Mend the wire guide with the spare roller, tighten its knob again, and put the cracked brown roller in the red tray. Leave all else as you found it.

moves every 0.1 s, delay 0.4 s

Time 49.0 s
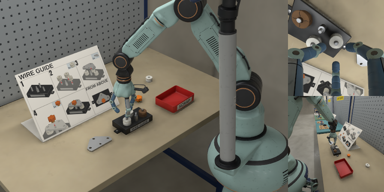C533 R484744600499600500431500428046t500469647i527515647m474515646e542622581

R511510509500510500500
R505508504500505500500
hold
hold
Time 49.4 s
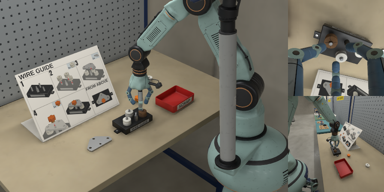C533 R499744611500600500415500447046t500469647i527515647m473515646e551618585

hold
R499506499
R500512499
R500517499
R500518500t500507500i495497500m505497500
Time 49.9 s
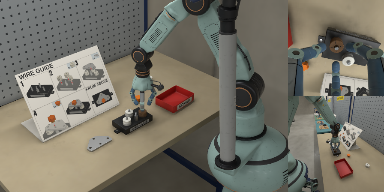C533 R501747613500600500412500453046t500469647i527515647m473515646e551619587

R500515500t500503499i498499499m502499499
R500510500500501500500t500506498i492496498m508496498
Rt500505500i496498500m504498500
R500501500t500503501
